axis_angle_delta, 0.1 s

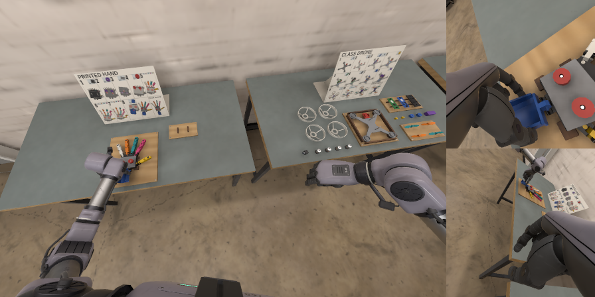R 349 -311 298, 0 0 -100, 9 100 0, 13, tips 15 27 124, 22 67 126, 5 44 74, -11 40 66, -27 38 59. L 337 563 51, 7 -30 -95, 35 -88 31, 34, tips 15 -11 125, 23 -76 125, 5 -44 67, -12 -41 59, -27 -39 54. Base. Camera 218 6 843, 39 4 -92, 11 -99 0

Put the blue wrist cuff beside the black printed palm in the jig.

right position: 0.0 0.0 0.0; gripper: 1.3; thumb: 0.0 0.0 0.0; index: 0.0 0.0 0.0; middle: 0.0 0.0 0.0; ring: 0.0 0.0 0.0; little: 0.0 0.0 0.0
left position: -0.1 0.0 0.0; rotation: -0.99 -0.08 -0.11 0.2; gripper: 1.9; thumb: 0.1 -0.6 0.0; index: 0.0 0.6 -0.1; middle: 0.0 0.0 0.0; ring: 0.0 0.0 0.0; little: 0.0 0.0 0.0
base: 0.0 0.0 0.0
